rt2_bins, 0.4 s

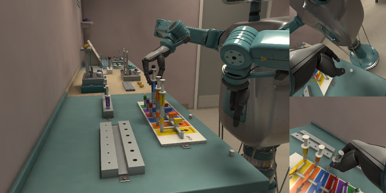R 457 -2 164, 3 27 -96, 99 9 5, 3, tips 16 34 124, 16 58 125, 7 45 63. L 267 273 113, 0 0 -100, 41 91 0, 16, tips 15 -25 125, 16 -69 125, 6 -43 74. Base. Camera 573 833 335, -10 -96 -26, -99 10 0

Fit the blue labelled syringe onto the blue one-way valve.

0 127 128 119 128 127 129 255 128 128 128 128 128 128 128 128 128 128 128 128 128 128 128 213 128 128 128 128 128 128 128 128 128 128 128 128
